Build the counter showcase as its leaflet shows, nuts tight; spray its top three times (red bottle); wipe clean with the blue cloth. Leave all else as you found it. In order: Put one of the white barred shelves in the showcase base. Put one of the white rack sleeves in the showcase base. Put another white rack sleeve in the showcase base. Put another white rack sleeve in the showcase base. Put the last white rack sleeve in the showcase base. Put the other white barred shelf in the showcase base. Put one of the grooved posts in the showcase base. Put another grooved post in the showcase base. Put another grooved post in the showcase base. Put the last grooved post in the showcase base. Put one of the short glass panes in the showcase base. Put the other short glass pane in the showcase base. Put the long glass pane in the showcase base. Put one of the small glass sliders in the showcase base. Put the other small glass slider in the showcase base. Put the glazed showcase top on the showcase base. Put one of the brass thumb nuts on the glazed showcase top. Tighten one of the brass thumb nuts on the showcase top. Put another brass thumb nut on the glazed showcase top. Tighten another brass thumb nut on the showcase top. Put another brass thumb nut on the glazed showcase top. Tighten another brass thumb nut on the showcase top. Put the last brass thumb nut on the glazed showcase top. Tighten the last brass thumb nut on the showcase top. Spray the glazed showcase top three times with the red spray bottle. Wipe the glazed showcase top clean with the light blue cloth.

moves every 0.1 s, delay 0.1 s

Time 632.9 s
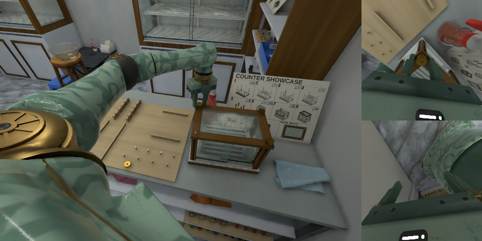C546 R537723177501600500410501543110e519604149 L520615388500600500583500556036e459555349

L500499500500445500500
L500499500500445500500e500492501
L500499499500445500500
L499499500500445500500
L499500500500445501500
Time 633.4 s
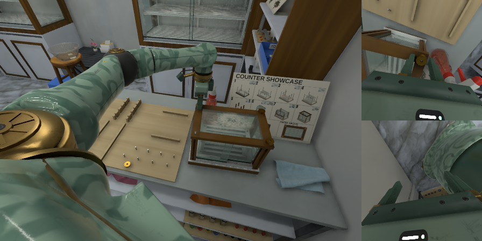C546 R537723177501600500410501543110e519604149 L520615388500600500491500600036e459552350

L500499500500445500500
L500500500500446500500
L500499500500446500500e501492501
L501499499500445500500
L500499500500445500500
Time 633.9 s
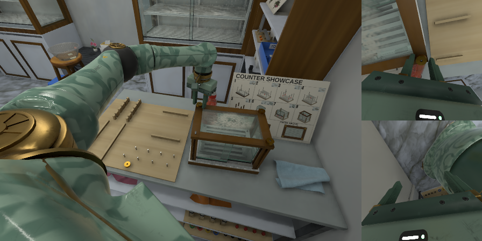C546 R537723177501600500410501543110e519604149 L520615388500600499414501551036e459549350

L499500500500445500500
L500499500501445500500
L500499500501445501500
L500500500500445500500e504491501
L500500500500445500500
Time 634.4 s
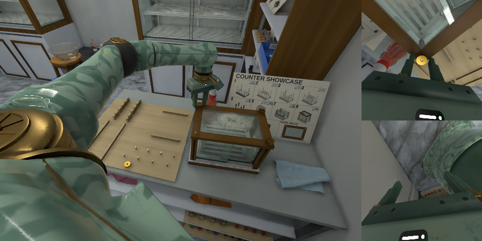C546 R537723177501600500410501543110e519604149 L520615388500600500414500450036e460546350

L499499500500449500481
L500499500500469500500
L500499500500490500500
L501499500
L501499500501504500500
